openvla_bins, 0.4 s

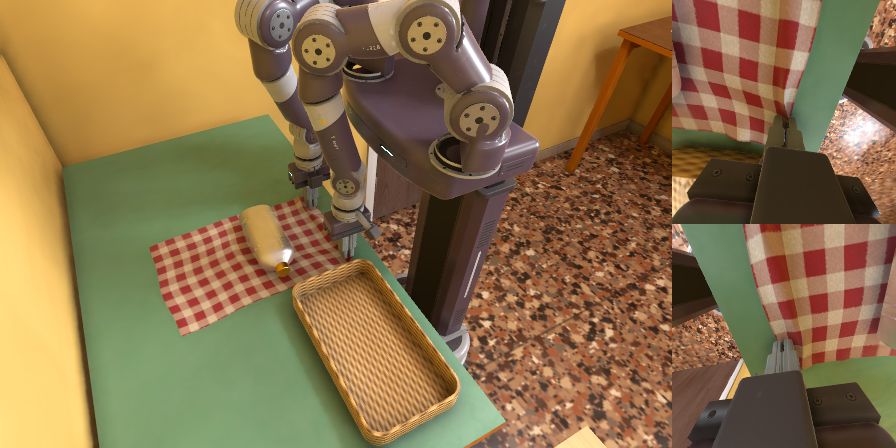R -66 -61 1179, 0 71 70, -90 31 -31, 3. L 24 62 1055, 0 71 70, 90 -31 31, 7. Base. Camera 799, 0 -71 -70

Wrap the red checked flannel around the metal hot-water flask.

127 124 123 128 128 128 0 127 123 123 128 128 128 4 128 128 128
